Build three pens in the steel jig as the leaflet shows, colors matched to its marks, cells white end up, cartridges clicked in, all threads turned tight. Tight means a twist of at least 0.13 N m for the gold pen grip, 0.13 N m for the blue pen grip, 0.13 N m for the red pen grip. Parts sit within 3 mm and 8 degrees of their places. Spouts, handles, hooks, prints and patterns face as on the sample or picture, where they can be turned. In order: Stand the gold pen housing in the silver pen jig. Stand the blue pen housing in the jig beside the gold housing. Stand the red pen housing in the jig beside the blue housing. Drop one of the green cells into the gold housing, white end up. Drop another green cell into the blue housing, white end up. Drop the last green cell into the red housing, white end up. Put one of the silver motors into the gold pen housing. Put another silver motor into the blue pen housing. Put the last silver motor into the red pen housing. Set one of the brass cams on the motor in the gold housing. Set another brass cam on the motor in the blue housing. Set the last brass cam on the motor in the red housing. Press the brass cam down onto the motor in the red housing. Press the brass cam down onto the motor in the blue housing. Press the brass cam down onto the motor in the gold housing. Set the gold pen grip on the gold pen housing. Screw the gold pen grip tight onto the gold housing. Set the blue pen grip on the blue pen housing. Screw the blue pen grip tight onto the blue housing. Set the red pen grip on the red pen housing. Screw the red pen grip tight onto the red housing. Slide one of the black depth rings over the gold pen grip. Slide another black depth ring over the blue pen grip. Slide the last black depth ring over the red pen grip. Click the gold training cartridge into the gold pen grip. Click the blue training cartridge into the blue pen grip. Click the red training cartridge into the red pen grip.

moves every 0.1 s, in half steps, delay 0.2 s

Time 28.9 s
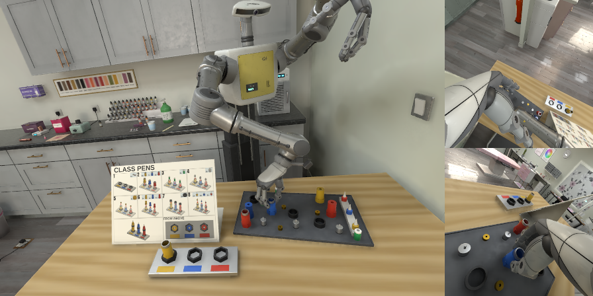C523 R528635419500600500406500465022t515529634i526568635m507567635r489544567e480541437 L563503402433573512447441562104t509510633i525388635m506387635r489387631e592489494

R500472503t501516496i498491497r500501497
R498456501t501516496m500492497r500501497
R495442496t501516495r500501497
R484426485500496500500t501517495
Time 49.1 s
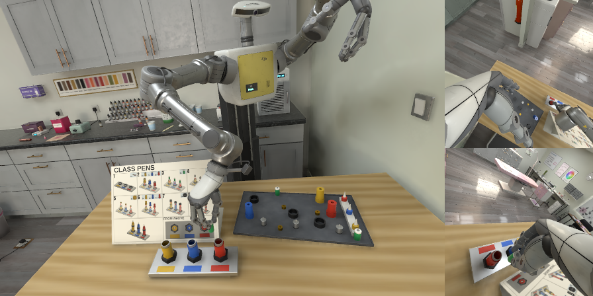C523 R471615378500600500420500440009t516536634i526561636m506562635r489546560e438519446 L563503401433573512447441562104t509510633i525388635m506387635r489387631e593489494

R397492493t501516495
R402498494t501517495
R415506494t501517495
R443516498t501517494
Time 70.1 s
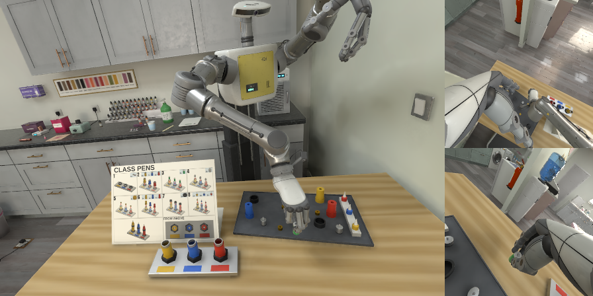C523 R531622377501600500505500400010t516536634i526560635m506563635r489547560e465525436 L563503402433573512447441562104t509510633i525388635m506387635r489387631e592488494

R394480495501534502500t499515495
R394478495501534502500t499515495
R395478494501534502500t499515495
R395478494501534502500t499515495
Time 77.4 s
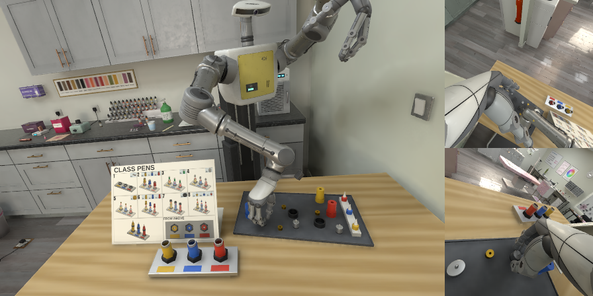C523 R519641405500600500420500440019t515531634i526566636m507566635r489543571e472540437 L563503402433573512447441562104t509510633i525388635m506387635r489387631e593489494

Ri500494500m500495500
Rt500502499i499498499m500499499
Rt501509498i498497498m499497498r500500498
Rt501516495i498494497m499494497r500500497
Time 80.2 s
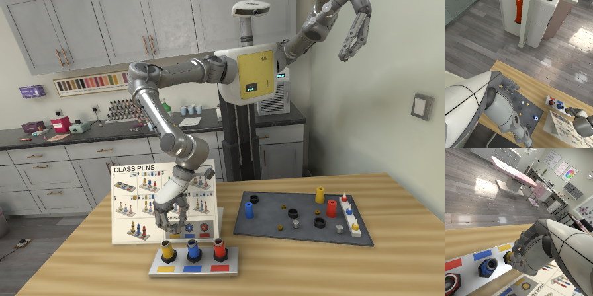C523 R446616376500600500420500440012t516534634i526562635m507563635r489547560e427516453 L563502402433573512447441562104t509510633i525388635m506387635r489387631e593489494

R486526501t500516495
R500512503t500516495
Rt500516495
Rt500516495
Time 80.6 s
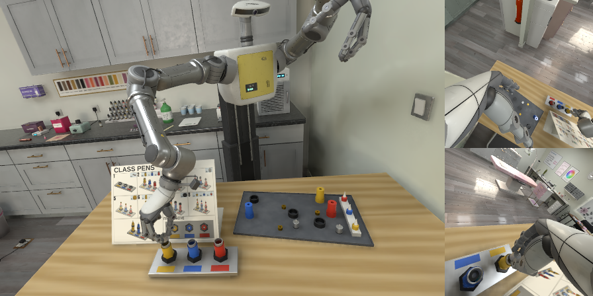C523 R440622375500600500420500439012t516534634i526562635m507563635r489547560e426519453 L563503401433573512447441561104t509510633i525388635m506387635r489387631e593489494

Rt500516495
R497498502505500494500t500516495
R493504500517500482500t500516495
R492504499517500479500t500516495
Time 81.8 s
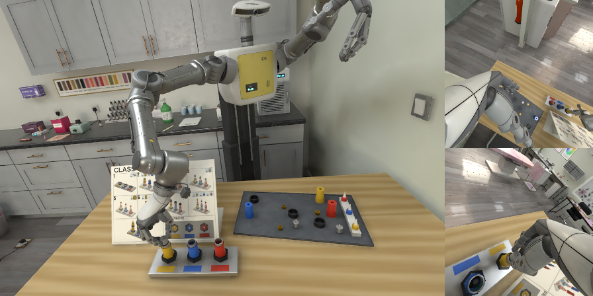C523 R439624375507600506410509458012t516534634i526562635m507562635r489547560e430523451 L563503402433573512447441562104t509510633i525388635m506387635r489387631e593489494

R506504505t499516495
R502504503t499516495
R498500504t499516495
Rt499516495
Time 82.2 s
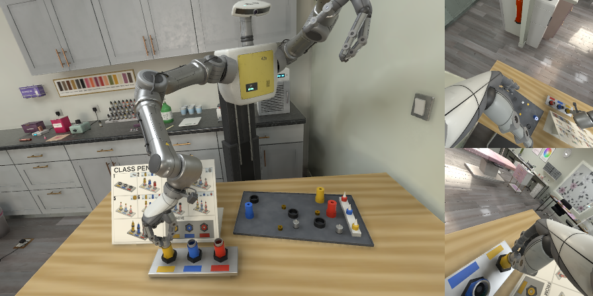C523 R440625375499600501406500467012t516534634i526562635m507563635r489547560e434523448 L563503402433573512447441562104t509510633i525388635m506387635r489387631e593489494

Rt499516495
Rt499516495
Rt499516495
Rt500508498i499496499m500496498
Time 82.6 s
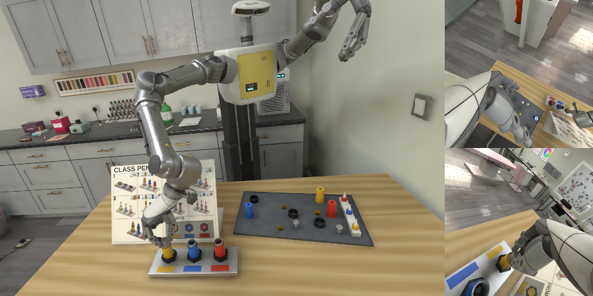C523 R440625375499600501406500467012t516534634i526562635m507563635r489547560e434523448 L563503402433573512447441562104t509510633i525388635m506387635r489387631e593489494

Rt500499500i500499500m500499500
Ri500501500m500501500
hold
Rt500500499i500501500m500501500
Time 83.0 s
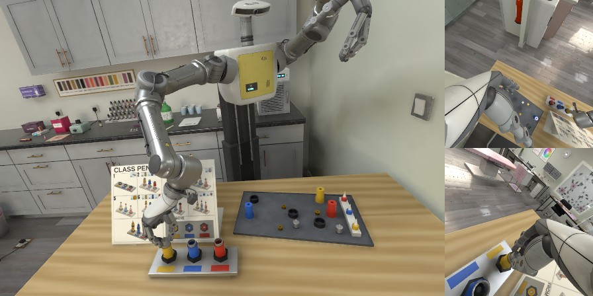C523 R440625375499600501406500467015t515532634i527563636m507563636r489547560e434523448 L563503402433573512447441562104t509510633i525388635m506387635r489387631e593489494

Rt500499500i500501500m500501500
Rt499496500i500506500m500505500
Rt499492500i499511499m500511499r500498505
Rt498490500i499513500m500513500
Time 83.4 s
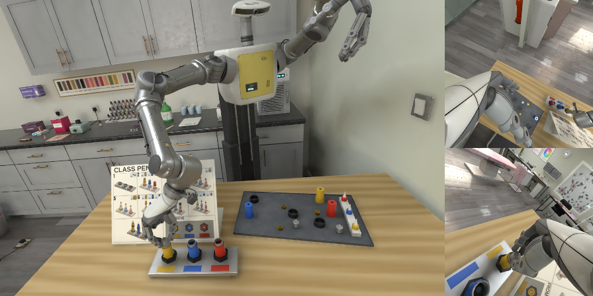C523 R440625375499600501406500467019t515531634i527565636m507566636r489547560e434523448 L563503402433573512447441562104t509510633i525388635m506387635r489387631e593489494

Rt499494500m500509500r500499506
Rr500499506
Rt500501500r500499505
R504488505r500499504
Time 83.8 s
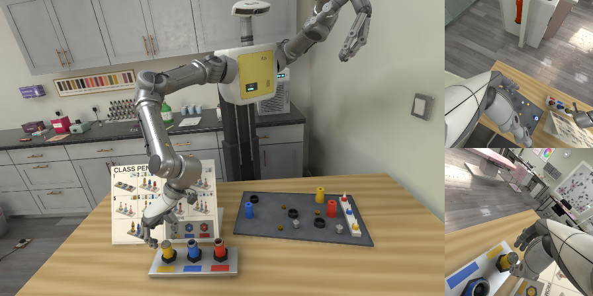C523 R440625375499600501406500467040t514522634i526578636m507578635r489545567e434523448 L563503402433573512447441562104t509510633i525388635m506387635r489387631e593489494

R509472506
R533464510500498500500
R566472518500492500500
R594486524500488500500
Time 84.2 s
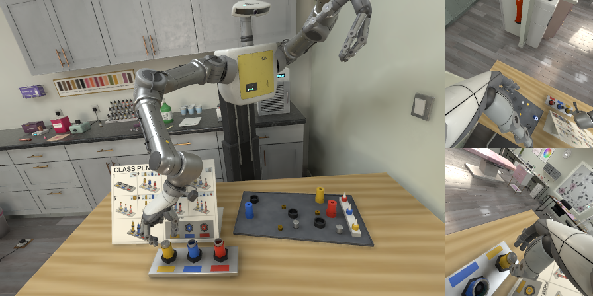C523 R443621376500600501406500466039t514523634i526578636m507578635r489544571e433521449 L563503402433573512447441562104t509510633i525388635m506387635r489387631e593489494

R609500528500488500500
R613506527500488500500
R613508527502486499500
R611506527500486500500
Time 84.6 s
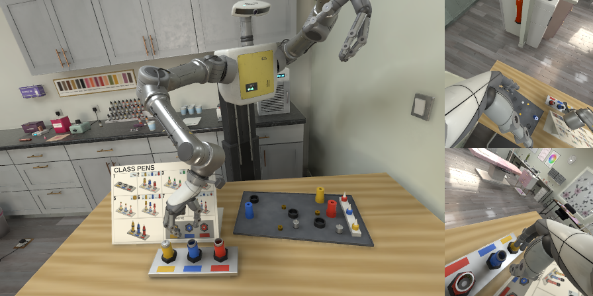C523 R464621381499600501409500458039t514523634i526578636m507578635r489544571e440521445 L563503402433573512447441562104t509510633i525388635m506387635r489387631e593489494

R612508528500486500500
R610508529500488500500
R612506528500488500500
R612508528500486497500
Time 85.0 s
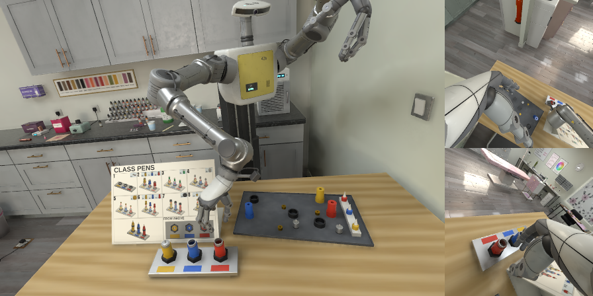C523 R487623386499600501414500449039t514523634i526578636m507578635r489544571e451524440 L563503402433573512447441562104t509510633i525388635m506387635r489387631e593489494

R612508528500486497500
R612508528500486500500
R612506528500486500500
R611508527500488500500
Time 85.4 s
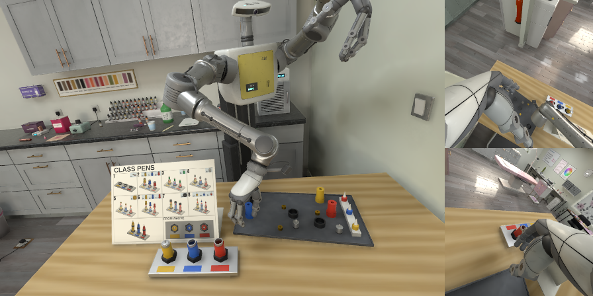C523 R511625391500600501419500441039t514523634i526578636m507578635r489544571e465528437 L563503402433573512447441562104t509510633i525388635m506387635r489387631e593489494

R611508527499488498500
R608510526499486498500
R599516525499486498500
R580524522500490500500
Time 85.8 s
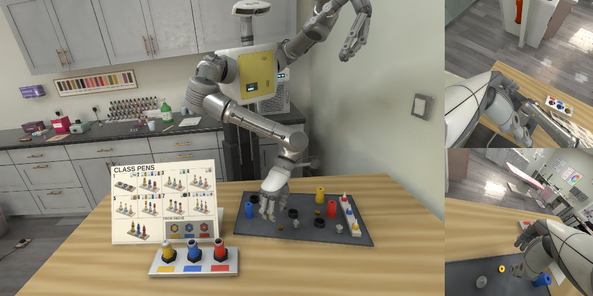C523 R534627396500600501425500434039t514523634i526578636m507578635r489544571e482532435 L563503402433573512447441562104t509510633i525388635m506387635r489387631e593489494

R549528515
R522522509499498498500
hold
hold
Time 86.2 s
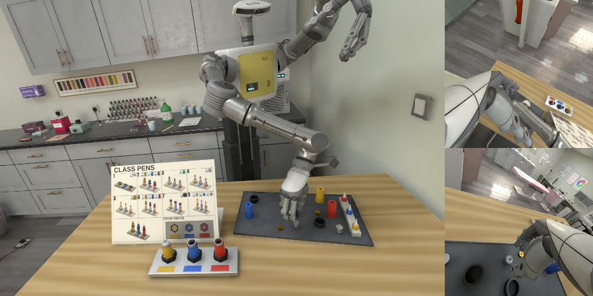C523 R546633399500600501428500430039t514523634i526578636m507578635r489544571e493537436 L563503402433573512447441562104t509510633i525388635m506387635r489387631e593489494

hold
hold
R502514503t500503500i500496500m500496500
R501530502t501504500i500494500m500495500
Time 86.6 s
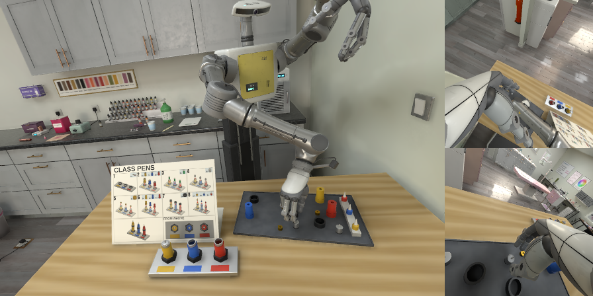C523 R546633399500600500429501430039t514523634i526578636m507578635r489544571e493537436 L563503402433573512447441562104t509510633i525388635m506387635r489387631e593489494

R500534503t501504500i500494500m500495500
R500528503t501504500i500494500m500495500
R498518504i500494500m500495500
R500508503t501503500i500494500m500495500
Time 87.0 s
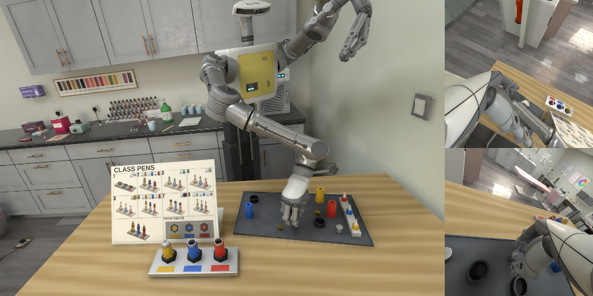C523 R546640398500600501429501430028t515528634i526571636m507572635r489544571e495542438 L563503402433573512447441562104t509510633i525388635m506387635r489387631e593489494

Rt501503500i500494500m500495500
R501500504t501504501i500494500m500495500
R501498504i500493500m500495500
Rt501504500i500493499m500495500
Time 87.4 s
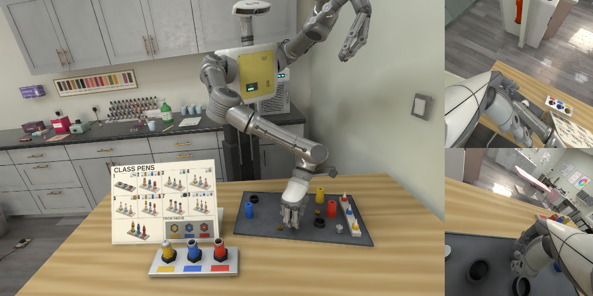C523 R546641398500600500429501430017t515532634i526564636m507566635r489544571e495543438 L563503402433573512447441562104t509510633i525388635m506387635r489387631e593489494

Rt500503499i500497499m500499499
Rt501510497i499496498m500497498r500500499
Rt502517495i498494497m499495497r500500497
Rt502519494i498491497m499492497
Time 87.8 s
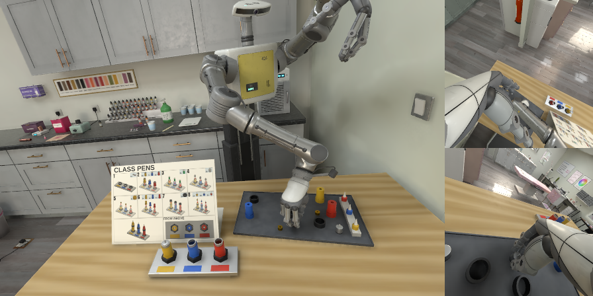C523 R546641399500600500429501430014t516532635i526561636m507564635r489544571e495543438 L563503402433573512447441562104t509510633i525388635m506387635r489387631e593489494

Rt502518495r500500497
Rt501517495r500500497
Rt501517495i497490496r500500497
R500496503t501517495m500492496r500501497
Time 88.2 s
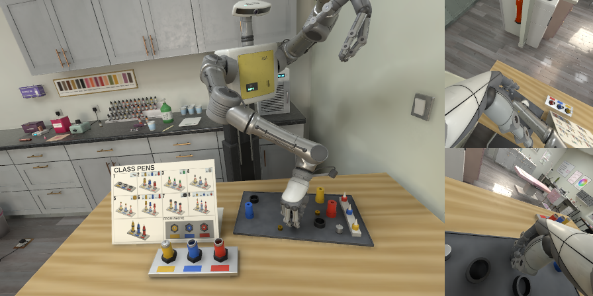C523 R546641399500600500429501430012t516535634i527561636m506563635r489544567e495543438 L563503402433573512447441562104t509510633i525388635m506387635r489387631e593489494

R498486501t501517495r500501497
R493472500t501517494r500501497
R475462497t501517495r500501497
R453460491t501517495
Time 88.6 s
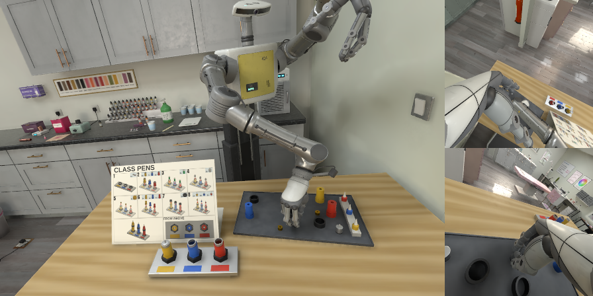C523 R545639398501600500429501430012t516534634i526561636m507563635r489545563e494541437 L563503402433573512447441562104t509510633i525388635m506387635r489387631e593489494

R425460481t501517495r500501498
R406462476t501518495r500501499
R395464471t501518494
R394466473t501518494
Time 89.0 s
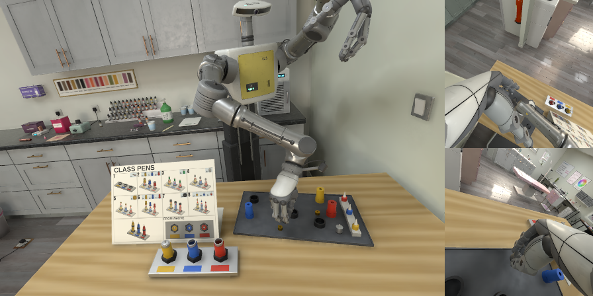C523 R528630394501600500429501430012t516534634i526561636m507563635r489546560e480533435 L563503402433573512447441562104t509510633i525388635m506387635r489387631e593489494

R394466473t501518494
R394466473t501517494
R394466473t501517495
R395468471t501517495
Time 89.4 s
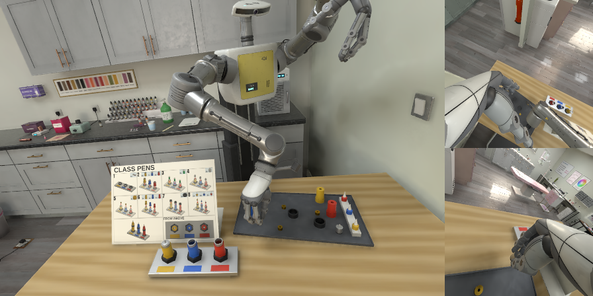C523 R506624387501600500429501430012t516534634i526561636m507563635r489547560e461525437 L563503402433573512447441562104t509510633i525388635m506387635r489387631e593489494

R393466471t501517495
R393466471t501518494m500493497
R394468473t501518494
R394476473t501518494
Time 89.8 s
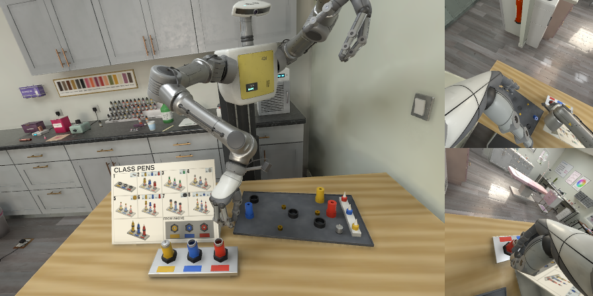C523 R486618381501600501429501430012t516534634i526561636m507563635r489547560e445519443 L563503402433573512447441562104t509510633i525388635m506387635r489387631e593489494

R399492473498500501500t501517495
R413512478t500517495m499493497
R442526486t500517495
R474530495t500518495
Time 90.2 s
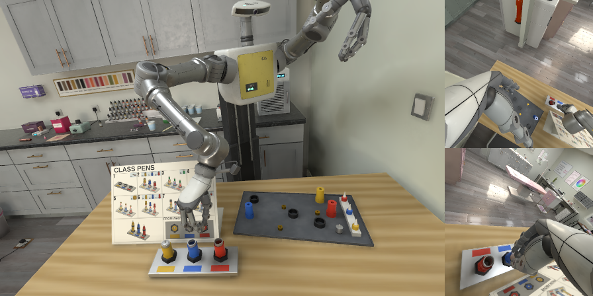C523 R465617375500600500429501430012t516534634i526561636m507563635r489547560e435517448 L563502402433573512447441562104t509510633i525388635m506387635r489387631e593489494

R496518501t500517495
R501506504t500517495
Rt500517494
R501496504t500517494
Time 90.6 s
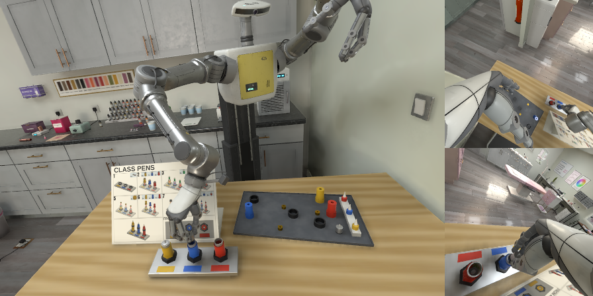C523 R461622374500600500429500430012t516534634i526561636m506563635r489547560e435519448 L563503401433573512447441561104t509510633i525388635m506387635r489387631e593489494

R500496503502500499500t500517494
R497502500510500487500t500517495
R495506496517500477500t500517495
R495504496514500482500t500517495
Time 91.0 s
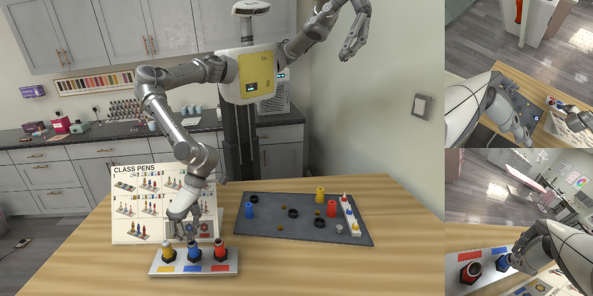C523 R461622374503600503429505430012t516534634i526561636m506563635r489547560e434519448 L563503402433573512447441562104t509510633i525388635m506387635r489387631e593489494

R497500500504502492500t500517495
R501498502500512500500t500517495
R498498501500522503500t500517495e527508482
R501498502499526506500t500517494
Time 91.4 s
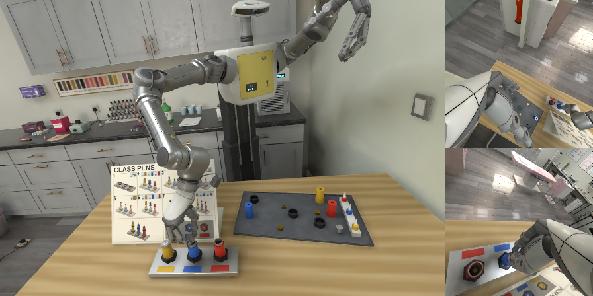C523 R460623373512599509427515433012t516534634i526561636m506563635r489547560e433521449 L562503402433573512447441562104t509510633i525388635m506387635r489387631e593489494

R502498503494528509500t499517494
R503502508489530516500t499517494
R508506511486526518500t499517495
R507502510490516513500t499517495
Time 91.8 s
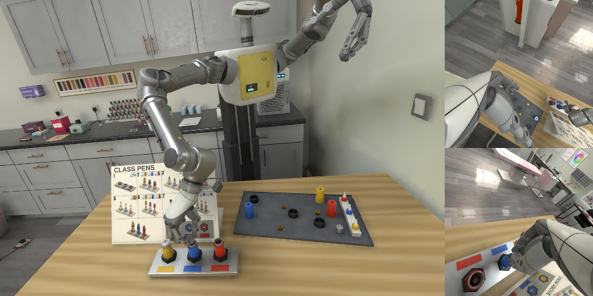C523 R460624373507600503414507449012t516534634i526561636m506563635r489547560e439522446 L563502401433573512447441562104t509510633i525388635m506387635r489387631e592488494

R504502505t499517495
Rt499517495
Rt499517495
Rt499517494
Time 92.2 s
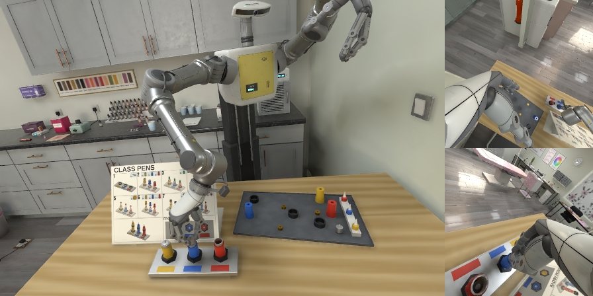C523 R461625374501600499411500455012t516534634i526561636m506563635r489547560e442523444 L563503401433573512447441562104t509510633i525388635m506387635r489387631e592488494

Rt499517494
Rt499513496i498493497m500495498
Rt500504499i499498499m500498499
Rt500499500i500501500m500501500
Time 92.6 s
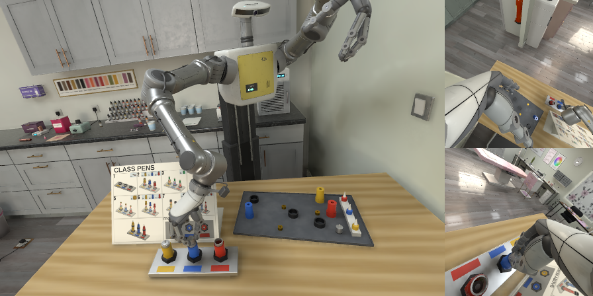C523 R461625374501600499411501455012t516534634i526561636m506563635r489547560e442523444 L563503401433573512447441562104t509510633i525388635m506387635r489387631e592488494

hold
Rt500499500m500501500
Ri500501500m500501500
Rt500497500i500503500m500503500
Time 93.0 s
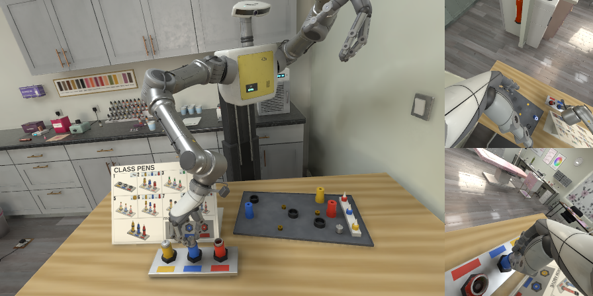C523 R461625374501600499411501455016t516532634i526563636m506565635r489547560e442523444 L563503401433573512447441562104t509510633i525388635m506387635r489387631e592488494

Rt499494500i500509500m500508500r500499503
Rt499492500i500513500m500510500r500499506
R501498504t499492500i500512500m500510500r500499506
Rt499496500r500499506
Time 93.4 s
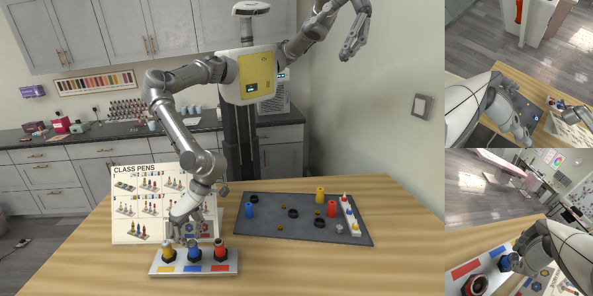C523 R461625374501600499411501455029t515527634i526571636m506572635r489546563e442523444 L563503402433573512447441562104t509510633i525388635m506387635r489387631e592488494

Rt500499500r500498505
hold
Rr500499502
R502494503
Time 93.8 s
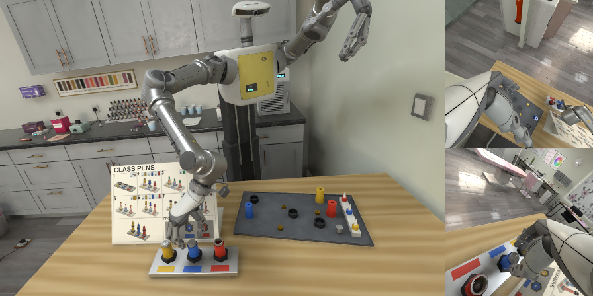C523 R461625374501600499411501455039t514523634i526578636m506578635r489543570e442523444 L563503401433573512447441562104t509510633i525388635m506387635r489387631e592488494

R506480505
R516466505
R547468509500496500500
R581478514500492500500
R603492517500488500500
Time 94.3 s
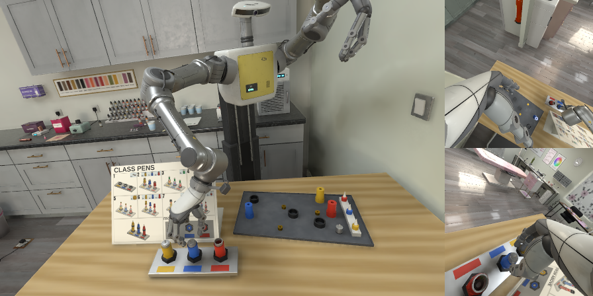C523 R463621374501600499411500455039t514523634i526578636m506578635r489543571e442520444 L563503401433573512447441562104t509510633i525388635m506387635r489387631e592488494

R612500518501488502500
R612506518501488502500
R612506518500488500500
R612506518500488500500
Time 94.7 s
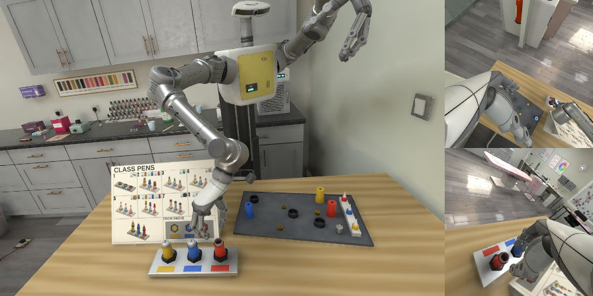C523 R485620377501600499415500448039t514523634i526578636m506578635r489543571e453522439 L563503402433573512447441562104t509510633i525388635m506387635r489387631e592488494

R610506519500488500500
R610506519500486500500
R612506518500486500500
R613508517500488500500
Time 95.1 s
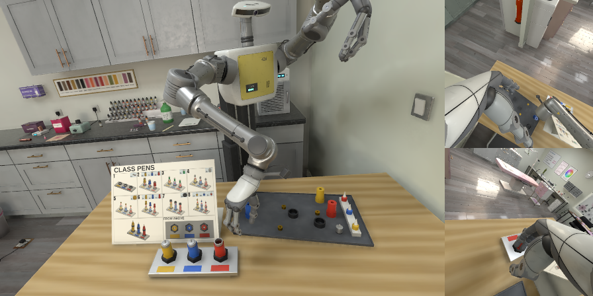C523 R508622380501600500420500440039t514523634i526578636m506578635r489543571e468525436 L563503402433573512447441562104t509510633i525388635m506387635r489387631e592488494

R611508517500488500500
R610506519500488500500
R610506519500488500500
R612506518499488498500
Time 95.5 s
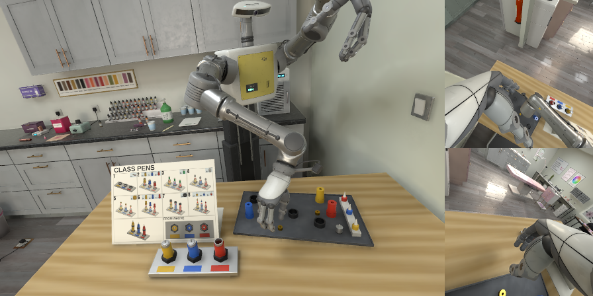C523 R531624383500600500426500433039t514523634i526578636m506578635r489543571e486530435 L563503401433573512447441562104t509510633i525388635m506387635r489387631e592488494

R610506519499486498500
R610506519500486500500
R609508518498488501500
R603512517497488500500
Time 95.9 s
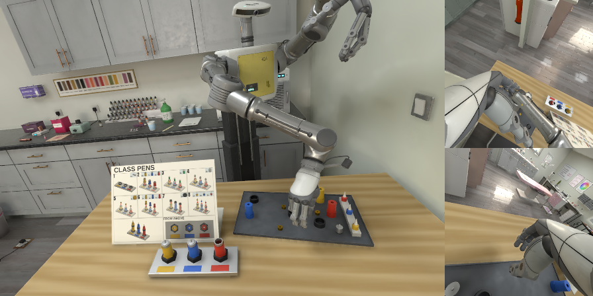C523 R555626386500600501432501426039t514523634i526578636m506578635r489543571e505534438 L563503402433573512447441562104t509510633i525388635m506387635r489387631e592488494

R591520517499490498500
R561524511499492498500
R532526509
R511516504
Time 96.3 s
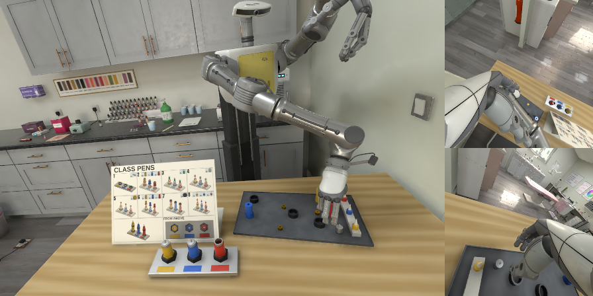C523 R576630389500600501438501421039t514523634i526578636m506578635r489543571e522540445 L563503402433573512447441562104t509510633i525388635m506387635r489387631e592488494

hold
hold
hold
hold
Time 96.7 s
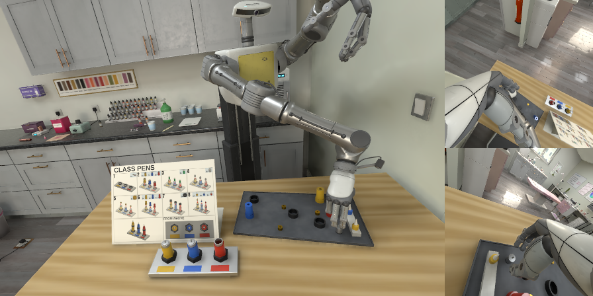C523 R578633389500600500439500421039t514523634i526578636m506578635r489543571e524542446 L563503402433573512447441562104t509510633i525388635m506387635r489387631e592488494

hold
R498512504t501504500i500495500m500497500
R497528502t501505500i500494500m500495500
R497534502t501505500i500493500
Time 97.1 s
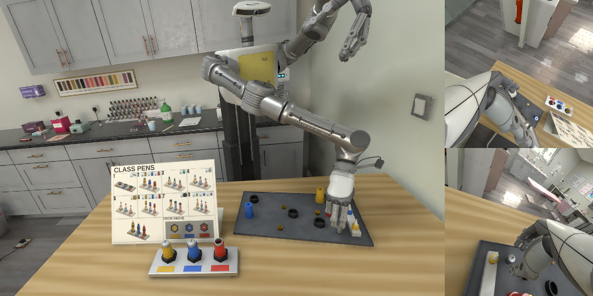C523 R578634389500600500439500421038t514524634i526577636m506578635r489543571e525543446 L563503402433573512447441562104t509510633i525388635m506387635r489387631e592488494

R500528503t501504500i500493500m500495500
R499516506t501504500i500493500m500495500
R499508506t501504500i500493499m500495500
Rt501504500i500493499m500495500
